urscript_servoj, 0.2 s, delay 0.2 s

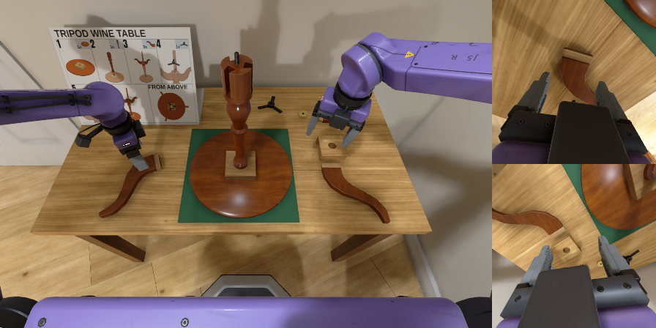R joints 132 43 45 108 92 79 48, 495 -205 178, 5 3 -100, 39 92 5, 80. L joints 126 46 28 99 -49 -65 -14, 510 314 68, 0 0 -100, -90 -43 0, 80. Torso joints 581. Base. Head 0 58. Camera 119 0 639, 53 0 -85, 0 -100 0
servoj([2.3080, 0.7591, 0.7807, 1.8812, 1.6098, 1.3789, 0.8443]) # right
rq_move(37) # right
servoj([2.2012, 0.7948, 0.4960, 1.7297, -0.8530, -1.1302, -0.2513]) # left
rq_move(38) # left
set_torso([0.581])
set_base([0.000, 0.000, 0.0000])
set_head([0.0010, 1.0109])

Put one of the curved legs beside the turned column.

servoj([2.1960, 0.8563, 0.6491, 1.9009, 1.5003, 1.2471, 0.4328]) # right
set_base([0.000, 0.000, -0.0001])
